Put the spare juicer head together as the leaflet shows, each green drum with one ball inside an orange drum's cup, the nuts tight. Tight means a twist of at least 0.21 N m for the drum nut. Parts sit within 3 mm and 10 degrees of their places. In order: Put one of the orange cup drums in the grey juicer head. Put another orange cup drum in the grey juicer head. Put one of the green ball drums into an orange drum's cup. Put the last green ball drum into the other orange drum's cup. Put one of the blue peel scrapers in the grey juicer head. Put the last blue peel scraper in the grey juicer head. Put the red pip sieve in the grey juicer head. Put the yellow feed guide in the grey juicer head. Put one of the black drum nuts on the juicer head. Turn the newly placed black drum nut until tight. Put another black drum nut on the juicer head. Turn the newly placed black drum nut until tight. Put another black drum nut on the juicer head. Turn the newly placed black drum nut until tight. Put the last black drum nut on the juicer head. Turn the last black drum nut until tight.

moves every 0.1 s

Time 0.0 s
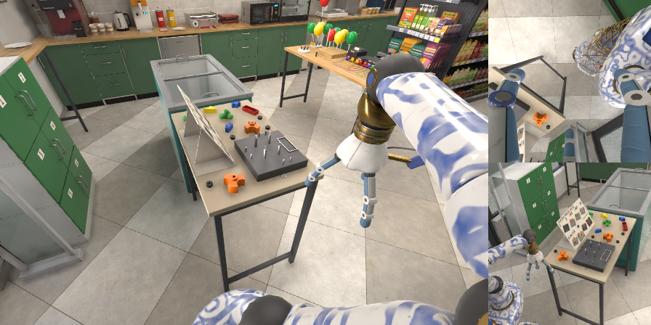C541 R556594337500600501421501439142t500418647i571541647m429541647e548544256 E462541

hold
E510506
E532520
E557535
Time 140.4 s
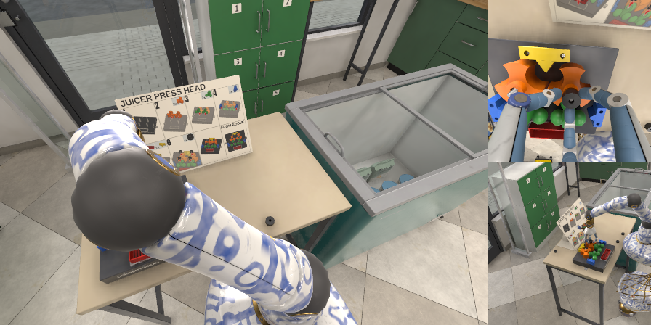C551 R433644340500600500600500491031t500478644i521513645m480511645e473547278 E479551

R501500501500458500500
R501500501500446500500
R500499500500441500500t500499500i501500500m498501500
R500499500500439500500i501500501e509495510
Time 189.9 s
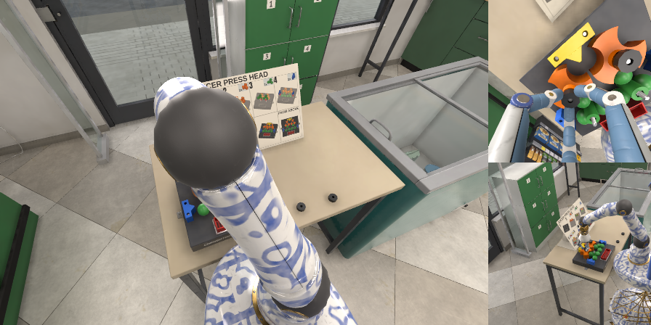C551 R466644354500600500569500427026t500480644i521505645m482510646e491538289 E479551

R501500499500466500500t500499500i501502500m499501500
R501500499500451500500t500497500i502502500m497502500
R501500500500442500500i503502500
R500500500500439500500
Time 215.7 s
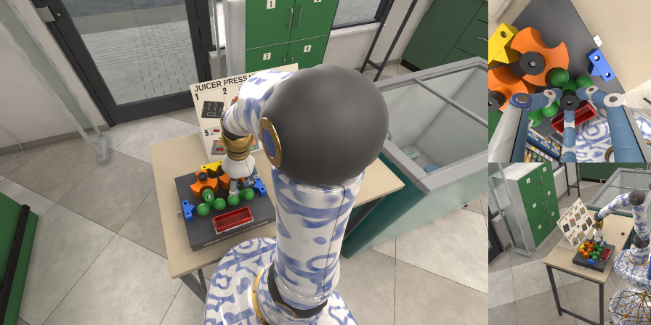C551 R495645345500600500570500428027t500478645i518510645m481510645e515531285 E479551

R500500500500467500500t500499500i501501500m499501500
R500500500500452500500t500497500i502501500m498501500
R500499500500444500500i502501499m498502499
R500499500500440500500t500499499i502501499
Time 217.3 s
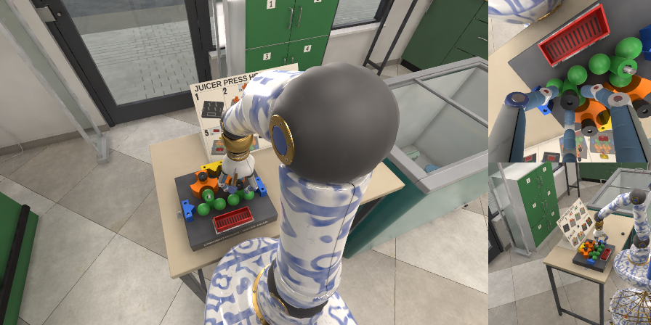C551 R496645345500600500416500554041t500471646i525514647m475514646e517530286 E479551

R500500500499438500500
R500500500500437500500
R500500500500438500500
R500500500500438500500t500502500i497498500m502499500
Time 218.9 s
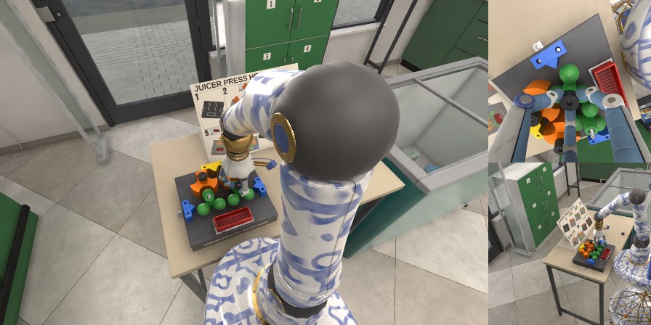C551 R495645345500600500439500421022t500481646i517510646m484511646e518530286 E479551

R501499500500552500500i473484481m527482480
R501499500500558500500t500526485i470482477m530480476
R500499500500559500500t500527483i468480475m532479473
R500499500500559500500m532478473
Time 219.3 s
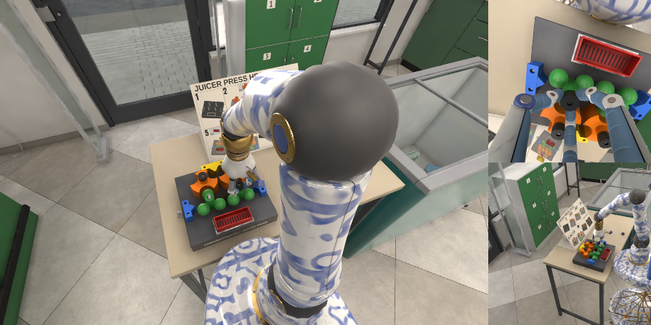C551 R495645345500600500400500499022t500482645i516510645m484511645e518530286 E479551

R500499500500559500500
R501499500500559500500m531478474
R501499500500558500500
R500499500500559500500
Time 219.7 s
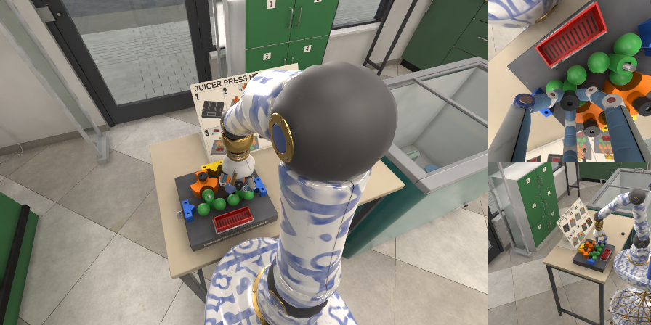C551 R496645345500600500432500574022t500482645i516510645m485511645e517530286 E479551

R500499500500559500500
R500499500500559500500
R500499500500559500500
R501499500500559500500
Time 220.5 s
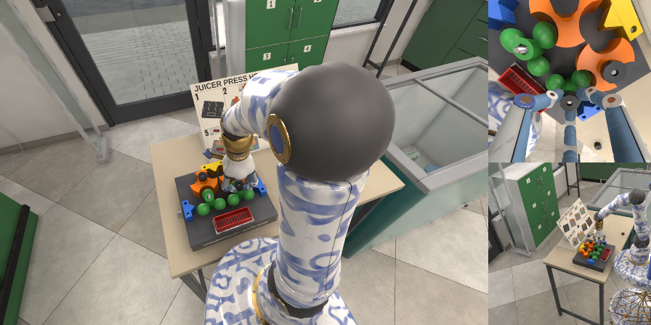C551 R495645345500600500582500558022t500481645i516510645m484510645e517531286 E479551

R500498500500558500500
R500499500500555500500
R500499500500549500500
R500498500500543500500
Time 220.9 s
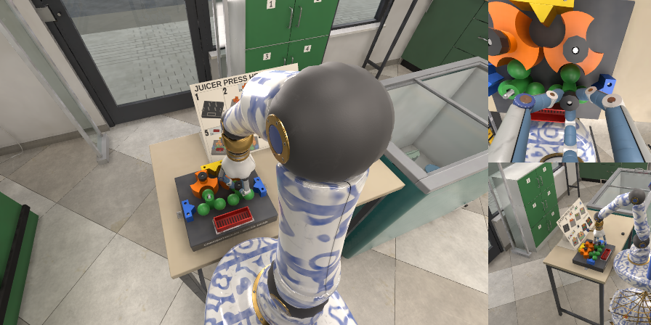C551 R495645345500600500599500486022t500481645i517509645m485511645e517531286 E479551

R500498500500539500500
R500498500500535499500
R501498500500530499500m528475474
R501498501500526500500
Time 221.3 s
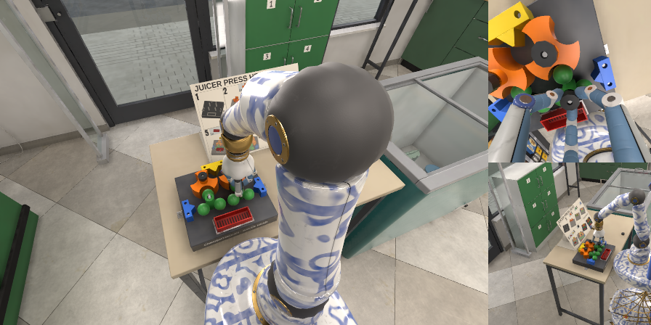C551 R495645345500600500584500446022t500481645i518507645m487512645e517531286 E479551

R501498501500523500500i466485475m526473475
R501498501500519500500
R501498501500515500500i465487475m525472475
R501498501500509500500
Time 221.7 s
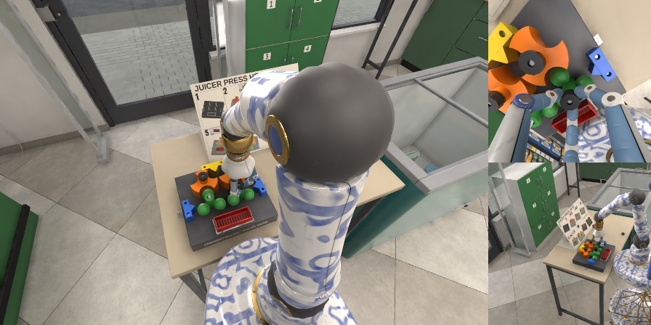C551 R495645345500600500566500425022t500481646i519506645m488513645e517530286 E479551

Ri464488476m524470475
hold
Rt501528483i464489476m523469475
Rt501522488i473489483m522476480
Rt500508497i489497496m508492496
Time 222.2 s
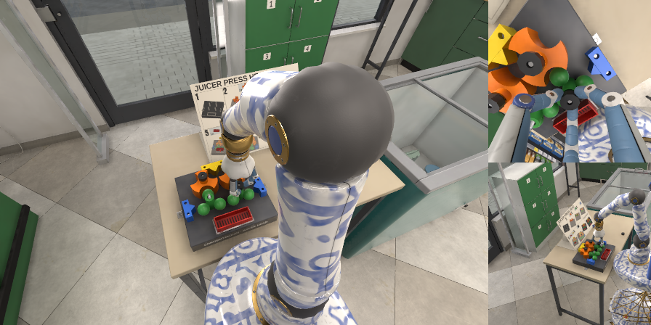C551 R495645345500600500565500424022t500481646i519506645m488513645e517530286 E479551

R501497501t500499500i501500500m499500500
Rt500499500i501501500m499500500
R501497501t500498499m498500499
R501497500t500498499i501501499m499500499
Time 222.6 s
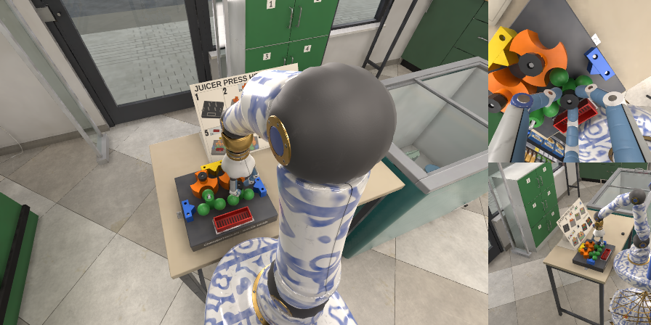C551 R495645345500600500564500424028t500478646i521507646m485515646e517530286 E479551

R501496500t500495500i504503500m494501500
R501491500500499500500t500493500i504505500m491501500
R503485500500497500500t500494501i504506501m492500501
R508484500500492500500t500498501i502505501m495499501
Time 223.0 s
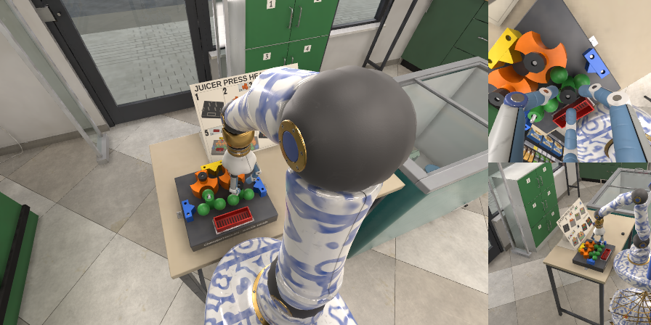C551 R496641345500600500566500425039t500471646i524511646m478516646e519530283 E479551

R515486501500486500500
R526492501500477500500m499499500
R536497501500468500500
R544503502500460500500
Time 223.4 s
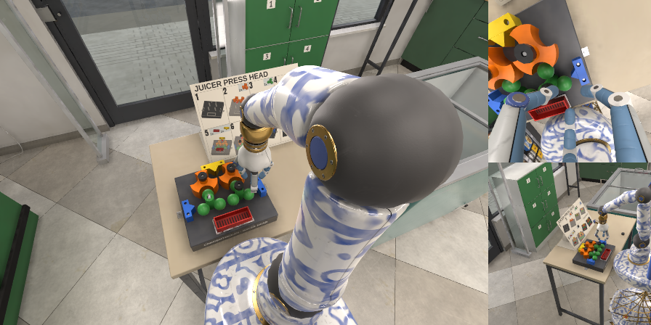C551 R508637346499600500589501455041t500472647i525514646m476514646e524529280 E479551

R550507503500454500500
R553511502500450499500
R555514502500448499500
R555516502500447499500
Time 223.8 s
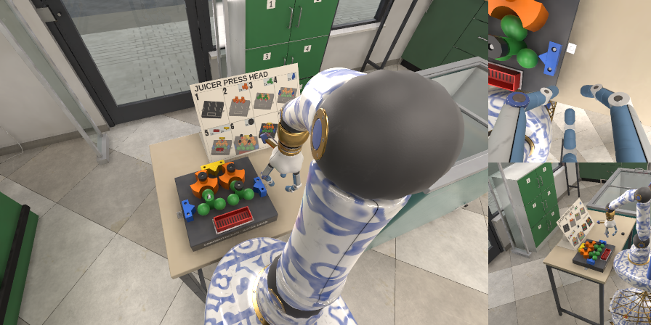C551 R530642347499600500597501524041t500472647i525514647m476514646e525530282 E479551

R555517503500447500500e489504526
R555518503500448500500
R556519504501448499500
R555520503501449499500
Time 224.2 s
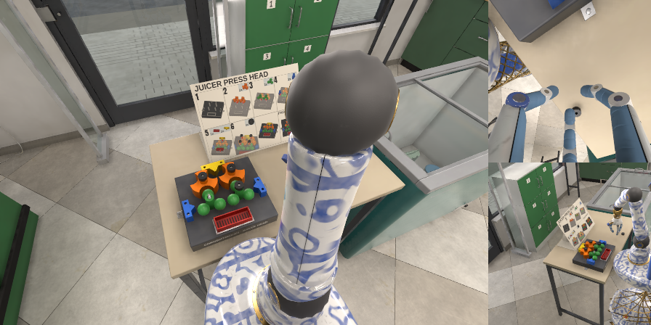C551 R551649348499600500562501578041t500472647i525514647m476514646e522532294 E479551

R553519503501450499500
R547519503500455499500
R540518502500462499500
R530516501501471499500
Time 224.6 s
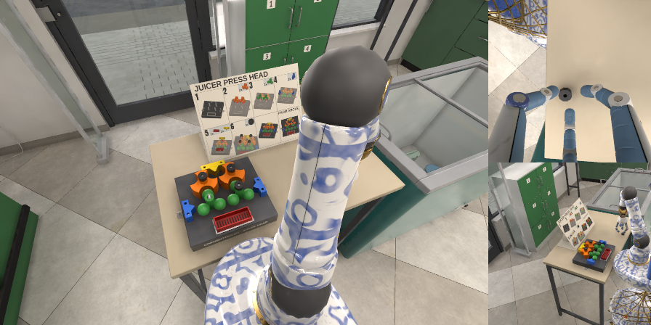C551 R572658349499600499498501600041t500472647i525514647m476514646e529537309 E479551

R520513501501480499500
R511510501500488499500
R505508501500494500500
hold
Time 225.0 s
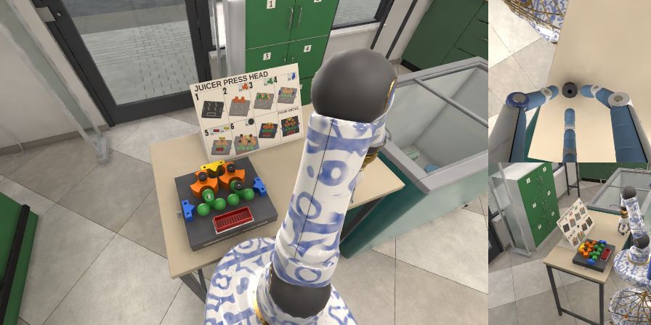C551 R576662349500600500483500598041t500472647i525514647m476514646e534540313 E479551

hold
R500500500
hold
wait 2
R499502500
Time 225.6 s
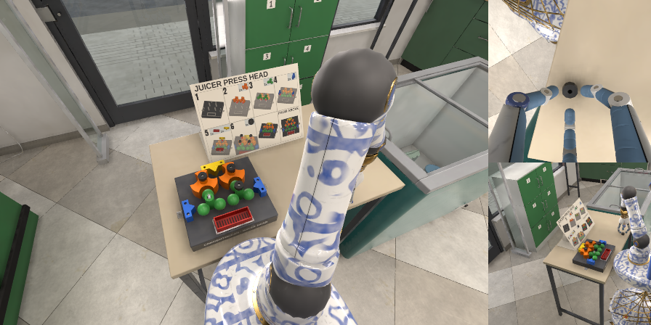C551 R577662349500600500483500598041t500472647i525514647m476514646e534540313 E479551

R498505500
R498509499
R499512499t500503500i497499500m502499500
R500512500t500509500i493496500m507496500
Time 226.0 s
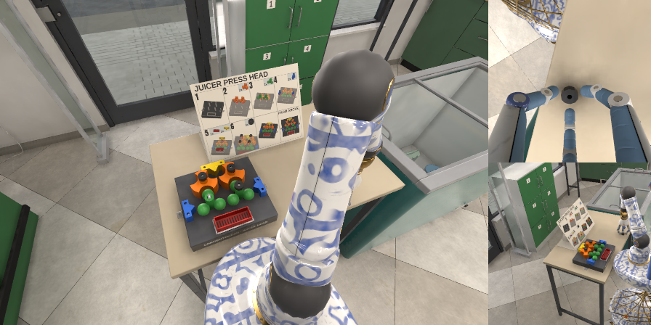C551 R576666349500600500483500598040t500472647i525514647m476514646e535541315 E479551

R500510500t500505500i497499500m503498500
R500507500t500507497i492495497m508495497
R500504500t500503500i498499500m501499500
Rt500504500i496498500m503498500
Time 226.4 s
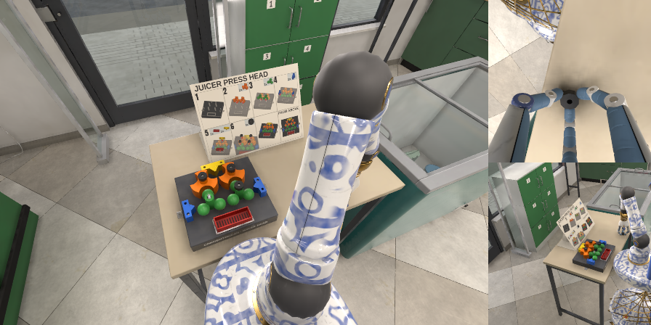C551 R576669349500600500483500599027t500480646i519511646m481511646e536543317 E479551

Rt500503499i495498498m505497498
Rt500511494i485491492m516491492
Rt500518489i476486484m524486484
Rt500518490m524486485
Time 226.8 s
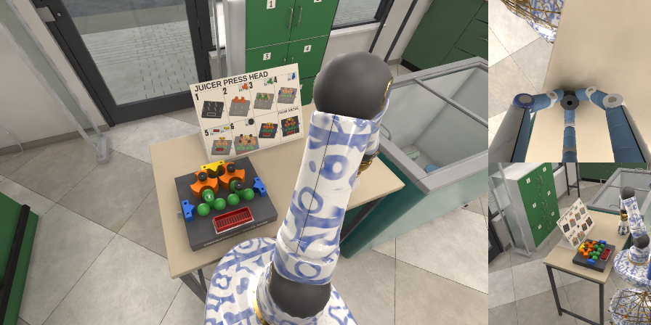C551 R576669349500600500483500599022t500482645i517509645m482510645e536543317 E479551

R500500500
Ri478488487
hold
Ri478489487
hold
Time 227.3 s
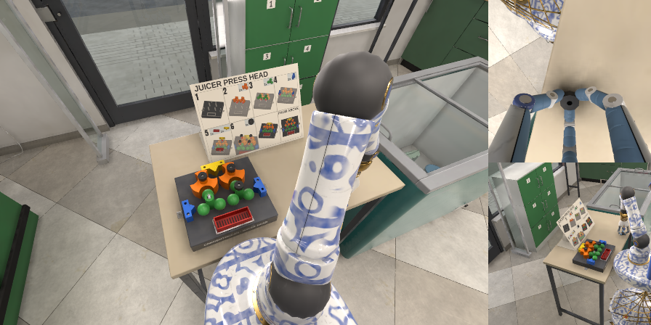C551 R576669349500600500483500599022t500482645i516509645m482510645e536543317 E479551

R500499500
R498492500500499500500
R496484499500497500500
R491477498500492500500
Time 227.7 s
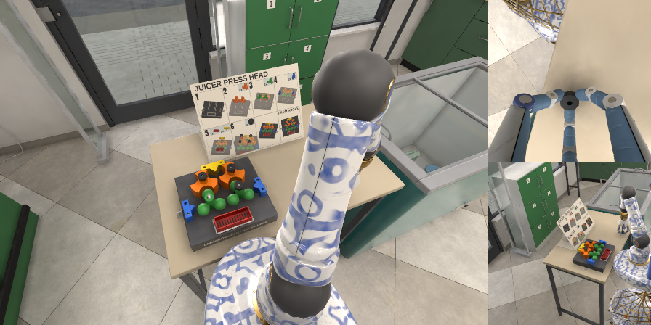C551 R575665349500600500480500598022t500482645i516509645m482510645e535541315 E479551

R484474498500485500500
R472471497500475500500
R461470495500466500500
R452472494499457500500m525487484
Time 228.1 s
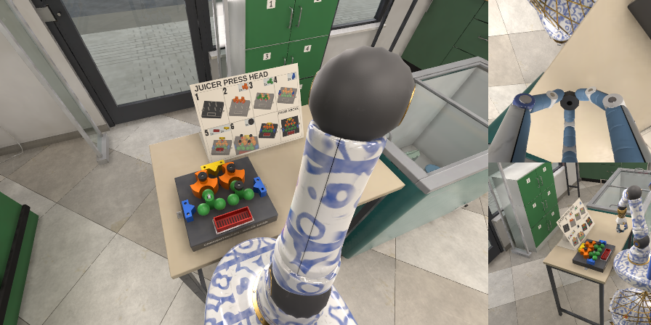C551 R562653347500600501443500582022t500482645i516509645m482510645e529534301 E479551

R445475493499450500500
R440478493499446500500
R439480493499445501500
R438482493499445501500
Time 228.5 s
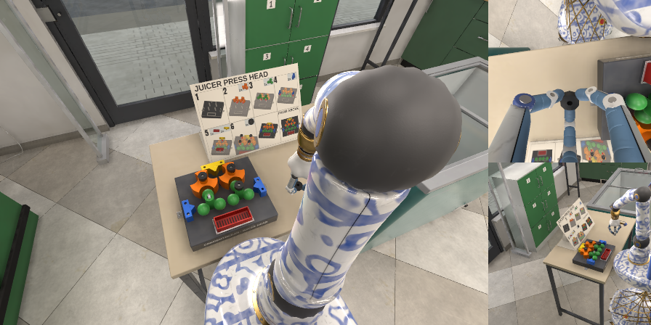C551 R541645345501600500404501529022t500482645i516509645m482510645e526530283 E479551

R437484494499445501500
R437486493499445501500
R436488493499444502500
R436491493499443502500
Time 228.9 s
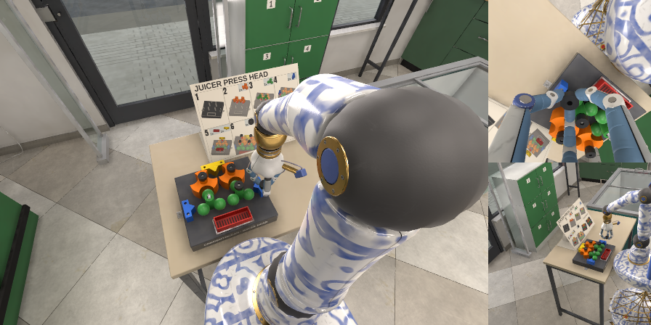C551 R512638341501600500418501443022t500482645i516509645m482510645e525529276 E479551

R437494493499444501500
R438496493500445501500
R441498494500448502500
R447499494499453502500
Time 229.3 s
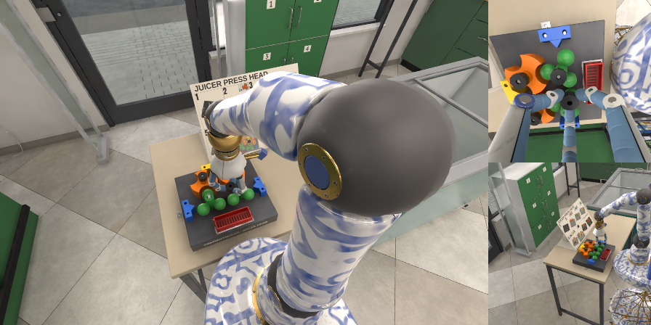C551 R487636338501600501481501402022t500482645i516509645m482510645e522529278 E479551

R453501495499459501500
R465503496499470501500t500516492i478490487m525486484
R476503498500480501500
R486503499500488501500
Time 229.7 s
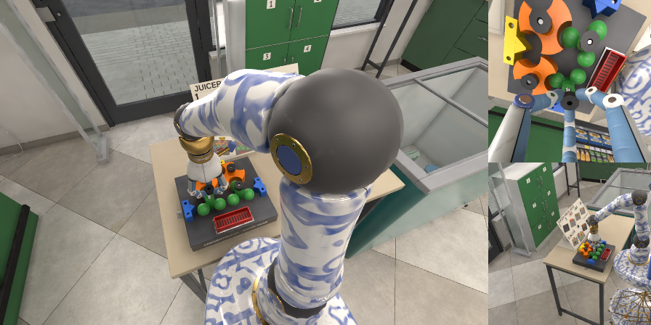C551 R475637337501600500519500402022t500482645i516509645m482510645e517530283 E479551

R494503499500494501500
R498502500
R500502501
hold
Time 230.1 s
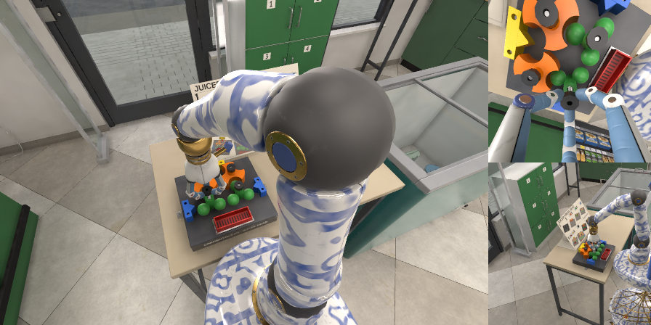C551 R473638337500600500524500403022t500482645i516509645m482510645e516530284 E479551

hold
hold
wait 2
R500502499
R501504499
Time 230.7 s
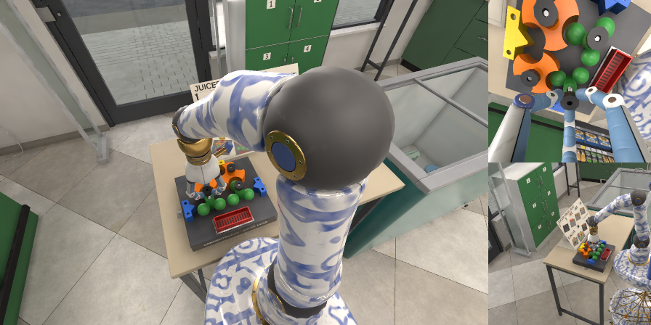C551 R473639337500600500524500403022t500482645i516509645m482510645e516530284 E479551

R501506499
R501506500
R500507501
R500508501
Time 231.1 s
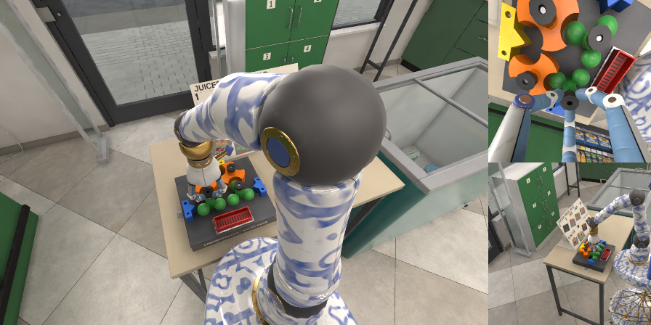C551 R473642337500600500524500403022t500482645i516509645m482510645e515531285 E479551

R500507500
R500506500
hold
hold
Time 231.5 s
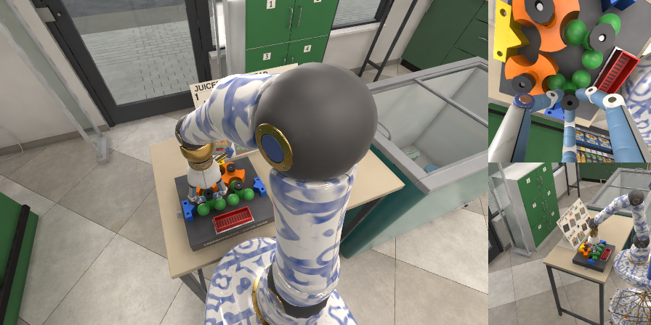C551 R473644337500600500524500403022t500482645i516509645m483510645e514531287 E479551

hold
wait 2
R500500500500507500500t499522487i470486480m532482475
R500500500500517500500t499524486i469485478m534481473
R500500500500532500500t499524486i468485478
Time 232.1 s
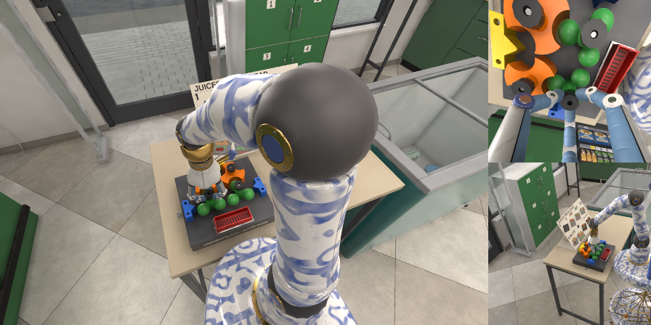C551 R473644337500600500513500401022t500482645i516509645m483510645e514531287 E479551

R500500500500545500500t499524486m534480473
R500500499500554500500
R500500499500559500500
R500500499500561500500
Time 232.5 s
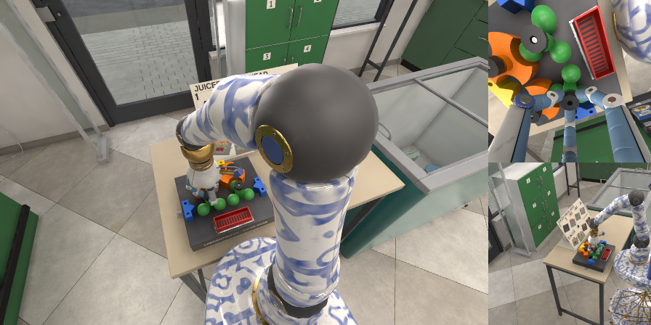C551 R473644336500600500434500425022t500483645i516509645m483511645e514531286 E479551

R500500500500562500500
R500500500500562500500
R500500500500562500500
R500500500500562500500
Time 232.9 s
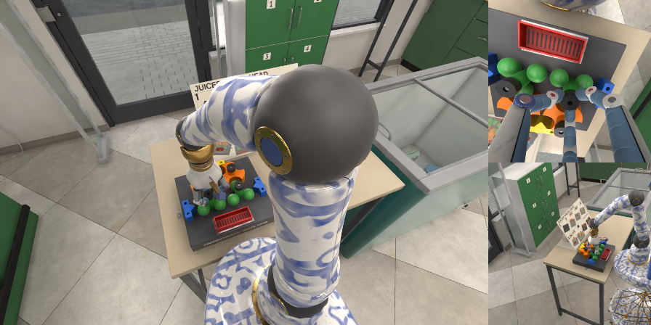C551 R473644336500600500400500504022t500483645i517509645m483511645e514531286 E479551

R500500500500562500500
R500500500500563500500
R500500500500562500500t499523487i468486478m534479472
R500500500500562500500
